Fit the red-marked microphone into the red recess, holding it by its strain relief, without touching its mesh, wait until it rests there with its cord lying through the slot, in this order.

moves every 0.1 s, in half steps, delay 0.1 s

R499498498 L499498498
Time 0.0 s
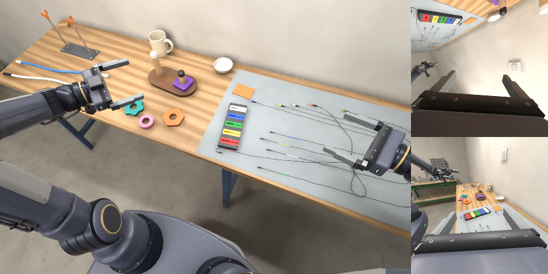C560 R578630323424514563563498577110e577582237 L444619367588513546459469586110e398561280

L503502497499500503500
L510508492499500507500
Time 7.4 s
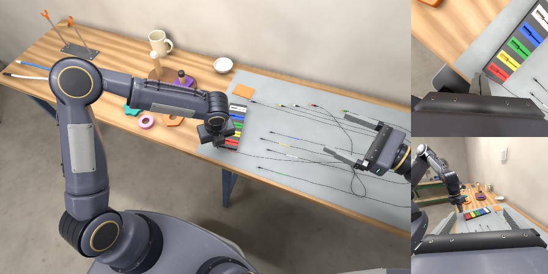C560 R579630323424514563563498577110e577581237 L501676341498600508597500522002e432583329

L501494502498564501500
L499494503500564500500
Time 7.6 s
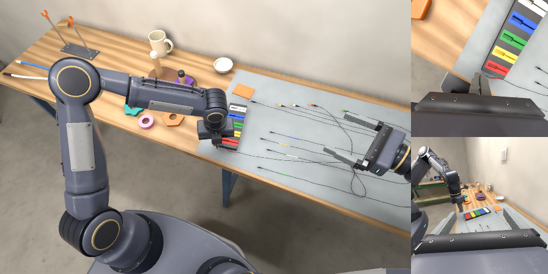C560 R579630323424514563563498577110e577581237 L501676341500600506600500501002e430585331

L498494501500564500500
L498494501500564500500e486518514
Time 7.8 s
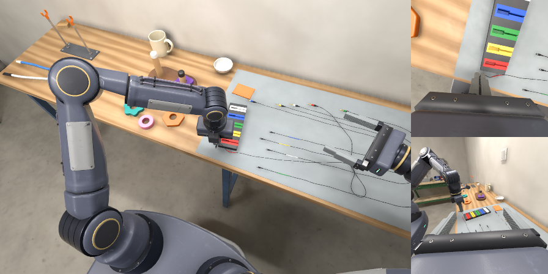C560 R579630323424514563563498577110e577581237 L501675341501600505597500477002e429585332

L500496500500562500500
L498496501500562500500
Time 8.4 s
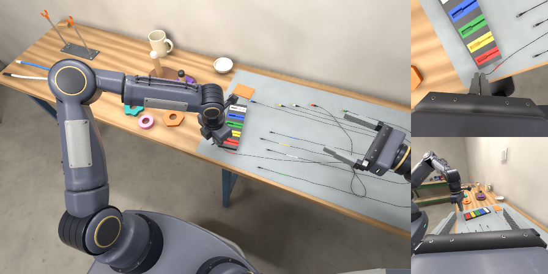C560 R579630323424514563563498577110e577581237 L501674342504600503560500420002e425590336

L495498498500564500500
L493498499500564500500e486522512
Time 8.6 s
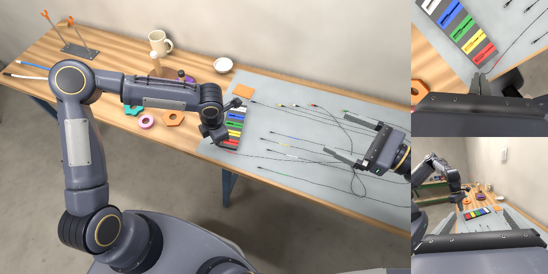C560 R578630323424514563563498577110e577581237 L501674341505600502540500408002e424592337

L490498497500562500500
L490498497500560500500
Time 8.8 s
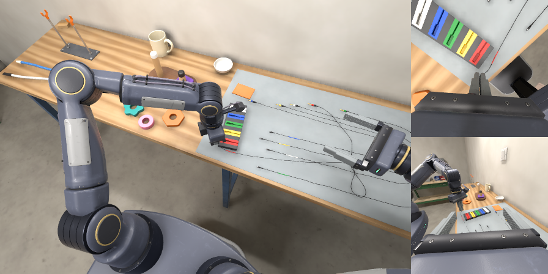C560 R579630323424514563563498577110e577581237 L501674341505600501518500402002e422594338

L490498497502552499500
L490500497502542499500
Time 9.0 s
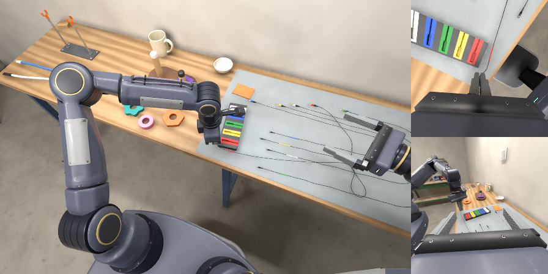C560 R578630323424514563563498577110e577582237 L500674341505600500496500400002e421595339

L491500499500528500500
L493500499500518500500e495512509
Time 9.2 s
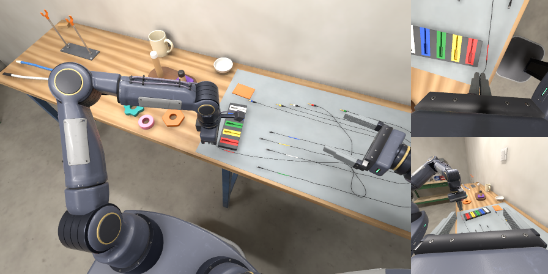C560 R578630323424514563563498577110e577582237 L499674341505600500481501402002e420596339

L497500499500508500500
L497500499
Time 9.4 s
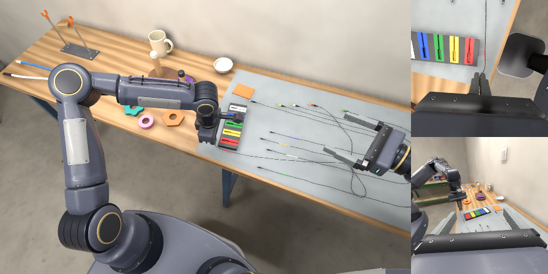C560 R578630323424514563563498577110e577581237 L498674341505600499473500404002e419597340

hold
hold
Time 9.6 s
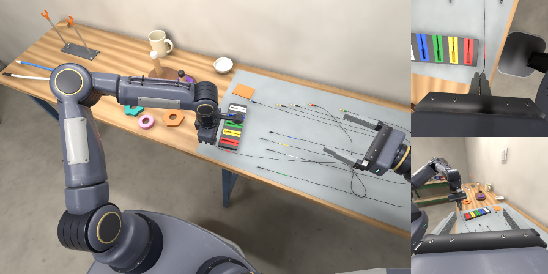C560 R578630323424514563563498577110e577581237 L498674341505600499472500404002e419598340

R486506502499498496500
R469516504497494493460
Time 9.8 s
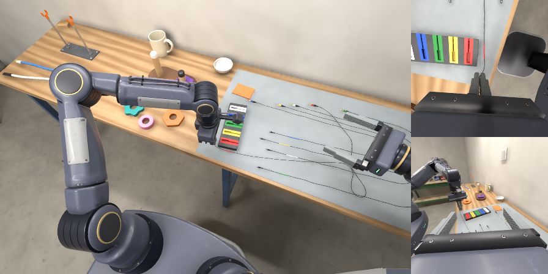C560 R578630323424514563563498577110e577581237 L498674341505600499472500404002e419598340

R444534510494490485460
R424548514489488478460
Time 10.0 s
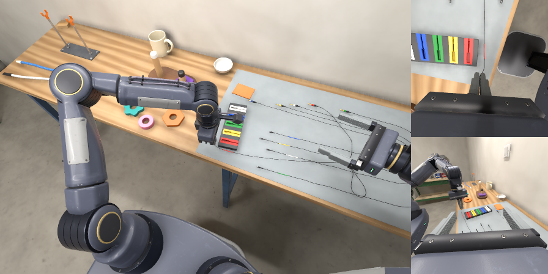C560 R575633324422518561561497579110e576581238 L498674341505600499473500404002e419598340

R411556514488484475460
R406560514487482473460
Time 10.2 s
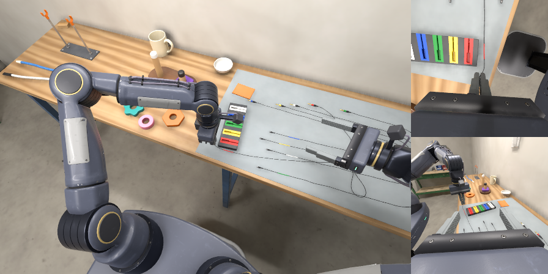C560 R566638326422527556557495582086e574579239 L498674341505600499473500404002e419598340

R409562515486482471460
R409562515485482469460
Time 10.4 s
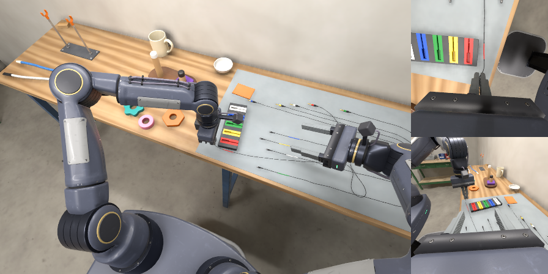C560 R556645327421536549551494586063e572578242 L498674341505600499473500404002e419598340

R415560513486482471460
R416562512484480470472
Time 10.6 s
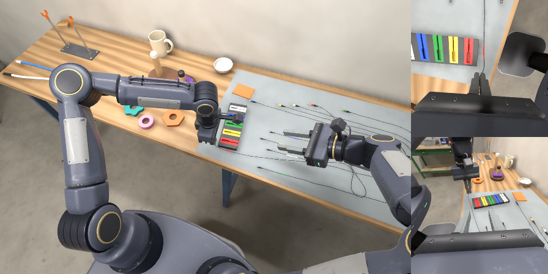C560 R547651329422547542544493589034e570577245 L498674341505600499473500404002e419598340

R423562512484480470500
R429558511485480469500
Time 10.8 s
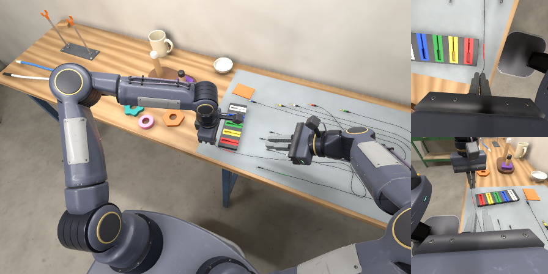C560 R539658330425557533537494593014e568577249 L498674341505600499473500404002e419598340

R439558509485482469500
R447554508486482471500
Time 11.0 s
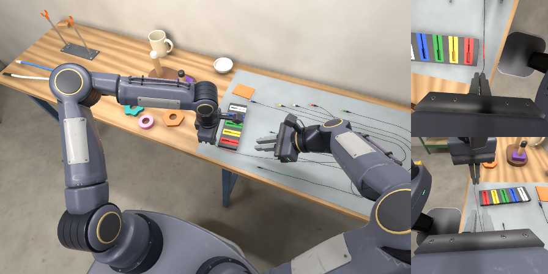C560 R532664332430567525530496595014e565577255 L498674341505600499473500404002e419598340

R457550506488484475500
R467542505491486478500
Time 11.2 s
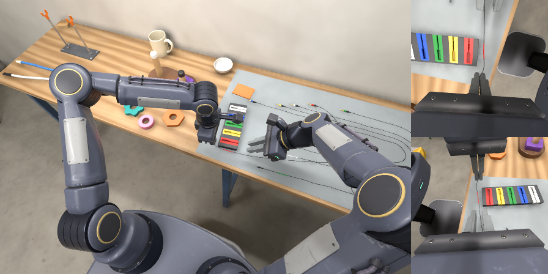C560 R527670333435574517523498597014e562577260 L498674341505600499473500404002e419598340

R477532503495492487500
R484526502498496494500
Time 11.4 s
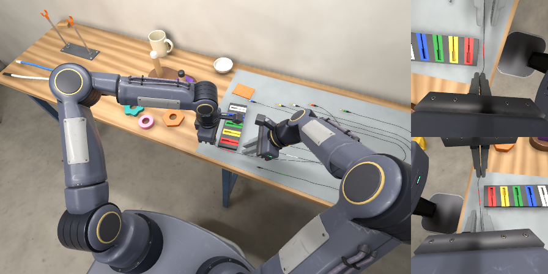C560 R524675333440579512519499598014e559577265 L498674341505600499473500404002e419598340

R494514500
R497504499
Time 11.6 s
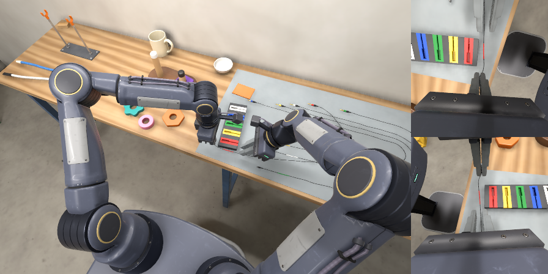C560 R522677334441580511518500598014e558578268 L498674341505600499473500404002e419598340

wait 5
R499496498
hold
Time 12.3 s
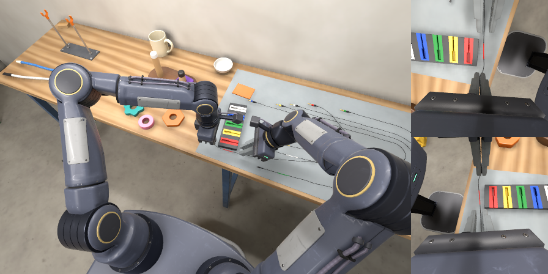C560 R522677334441580511518500598014e558579268 L498674341505600499473500404002e419598340

hold
hold
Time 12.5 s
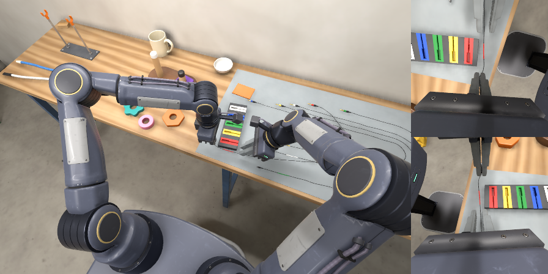C560 R522677334441580511518500598014e558579268 L498674341505600499473500404002e419598340

R497502499500502500500
R496508500
R496516500500504500500
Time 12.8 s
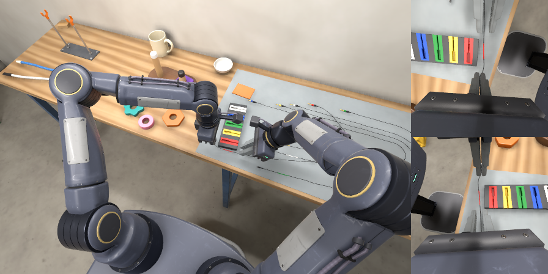C560 R522677334441580511519500598014e558579268 L498674341505600499473500404002e419598340

R494520500500504500500
R494522500
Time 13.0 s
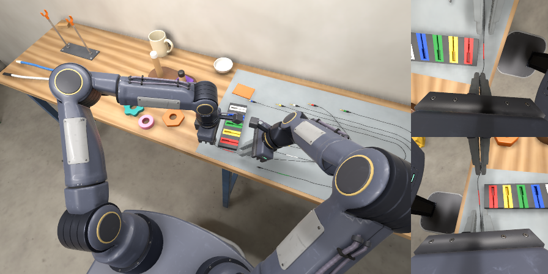C560 R522679334441580512520500598014e558579269 L498674341505600499473500404002e419598340

R494520500
R496514500
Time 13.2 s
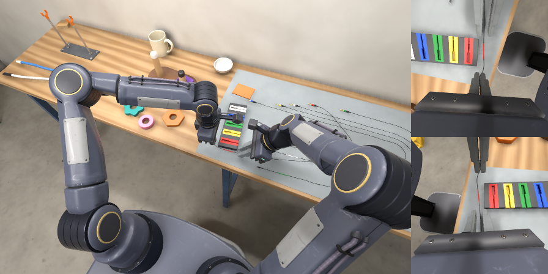C560 R521682334441580512520500598014e558580270 L498674341505600499473500404002e419598340

R497508499
hold
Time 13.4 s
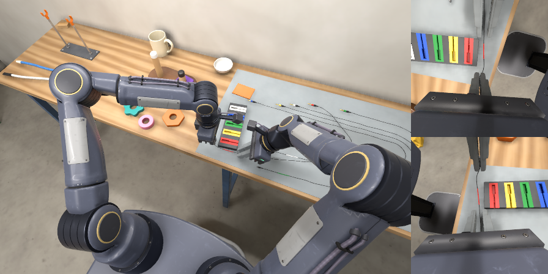C560 R521683334441580512520500598014e558581271 L498674341505600499473500404002e419598340

hold
R499498498500502500497
R499498498500500500496
